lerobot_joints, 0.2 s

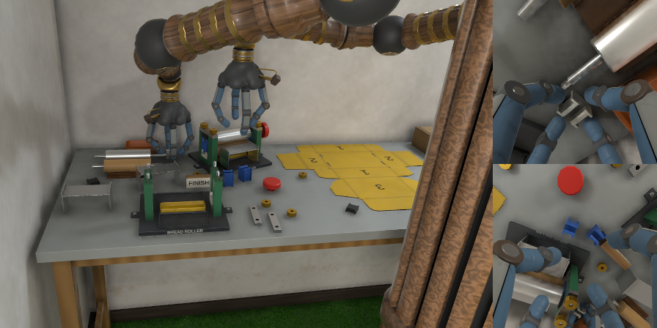R joints -2 72 -82 81 70 -95 1, 617 216 189, 0 -1 -100, 17 99 -1, 54, tips 0 -37 179, 67 0 178, 0 37 179, -67 0 179. L joints 39 71 -98 55 78 -73 -74, 823 377 23, 0 0 -100, 7 100 0, 42, tips 0 30 179, 31 0 178, 0 -31 179, -30 0 179. Torso joints 413. Base. Camera -489 649 594, 84 -35 -41, -36 -93 6
{"right_j1.pos": -1.8, "right_j2.pos": 71.6, "right_j3.pos": -82.0, "right_j4.pos": 81.3, "right_j5.pos": 69.9, "right_j6.pos": -94.9, "right_j7.pos": 0.7, "right_grip.pos": 28, "right_thumb_x.pos": 0.0, "right_thumb_y.pos": -36.9, "right_thumb_z.pos": 178.8, "right_index_x.pos": 66.9, "right_index_y.pos": 0.4, "right_index_z.pos": 178.5, "right_middle_x.pos": 0.1, "right_middle_y.pos": 37.1, "right_middle_z.pos": 178.8, "right_ring_x.pos": -67.4, "right_ring_y.pos": 0.0, "right_ring_z.pos": 179.2, "left_j1.pos": 38.6, "left_j2.pos": 71.1, "left_j3.pos": -98.1, "left_j4.pos": 55.4, "left_j5.pos": 78.5, "left_j6.pos": -72.6, "left_j7.pos": -74.1, "left_grip.pos": 21, "left_thumb_x.pos": 0.0, "left_thumb_y.pos": 30.4, "left_thumb_z.pos": 178.8, "left_index_x.pos": 30.6, "left_index_y.pos": 0.1, "left_index_z.pos": 178.5, "left_middle_x.pos": 0.1, "left_middle_y.pos": -30.7, "left_middle_z.pos": 178.7, "left_ring_x.pos": -30.4, "left_ring_y.pos": -0.1, "left_ring_z.pos": 178.7, "t1.pos": 412.9, "forward.pos": 0.0, "left.pos": 0.0, "turn_left.pos": 0.0}

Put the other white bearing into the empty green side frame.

{"right_j1.pos": -1.8, "right_j2.pos": 71.6, "right_j3.pos": -82.0, "right_j4.pos": 81.2, "right_j5.pos": 70.0, "right_j6.pos": -94.9, "right_j7.pos": 0.7, "right_grip.pos": 28, "right_thumb_x.pos": 0.0, "right_thumb_y.pos": -36.8, "right_thumb_z.pos": 178.8, "right_index_x.pos": 67.6, "right_index_y.pos": 0.4, "right_index_z.pos": 178.7, "right_middle_x.pos": 0.0, "right_middle_y.pos": 37.9, "right_middle_z.pos": 178.6, "right_ring_x.pos": -67.8, "right_ring_y.pos": 0.0, "right_ring_z.pos": 179.1, "left_j1.pos": 38.3, "left_j2.pos": 70.7, "left_j3.pos": -98.1, "left_j4.pos": 54.7, "left_j5.pos": 78.2, "left_j6.pos": -72.1, "left_j7.pos": -74.3, "left_grip.pos": 21, "left_thumb_x.pos": 0.0, "left_thumb_y.pos": 30.5, "left_thumb_z.pos": 178.8, "left_index_x.pos": 30.7, "left_index_y.pos": 0.1, "left_index_z.pos": 178.4, "left_middle_x.pos": 0.1, "left_middle_y.pos": -30.9, "left_middle_z.pos": 178.7, "left_ring_x.pos": -30.8, "left_ring_y.pos": -0.1, "left_ring_z.pos": 178.8, "t1.pos": 412.9, "forward.pos": 0.1, "left.pos": 0.0, "turn_left.pos": 0.0}
